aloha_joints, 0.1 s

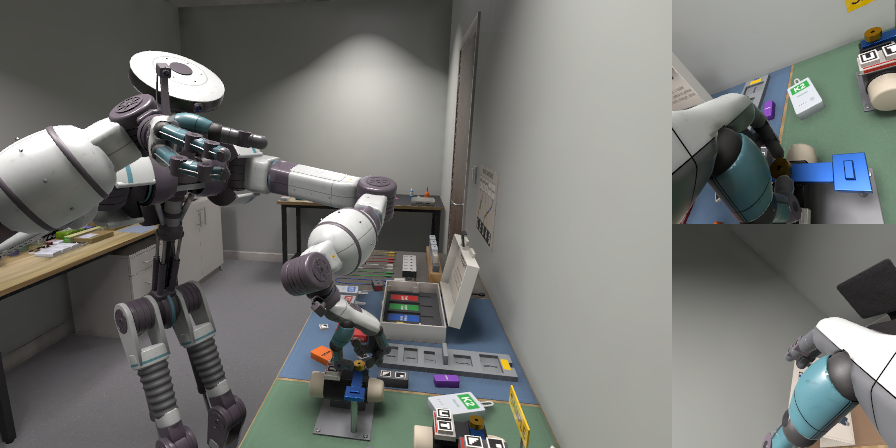R joints 73 65 -29 136 -150 85 -33, 670 -311 594, 87 46 -18, 44 -89 -13, 119, tips 21 -14 152, 30 130 154, 6 130 155. L joints 99 21 -101 101 54 -104 136, 674 2 103, 1 -2 -100, -59 -81 1, 13, tips 24 -34 133, 26 -81 136, 9 -55 92. Torso joints 521. Base. Camera 1140 -712 626, -58 78 -22, 80 60 0
[1.728, 0.363, -1.757, 1.770, 0.948, -1.820, 2.371, 0.11, 0.024, -0.034, 0.133, 0.026, -0.081, 0.136, 0.009, -0.055, 0.092, 1.275, 1.135, -0.497, 2.367, -2.616, 1.486, -0.579, 1.00, 0.021, -0.014, 0.152, 0.030, 0.130, 0.154, 0.006, 0.130, 0.155, 0.521, 0.000, 0.000, 0.000]

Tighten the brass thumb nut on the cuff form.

[1.735, 0.347, -1.765, 1.752, 0.976, -1.848, 2.401, 0.11, 0.024, -0.031, 0.133, 0.026, -0.076, 0.136, 0.009, -0.054, 0.092, 1.278, 1.133, -0.498, 2.368, -2.615, 1.488, -0.580, 1.00, 0.021, -0.014, 0.152, 0.030, 0.130, 0.154, 0.006, 0.130, 0.155, 0.521, 0.000, 0.000, 0.000]
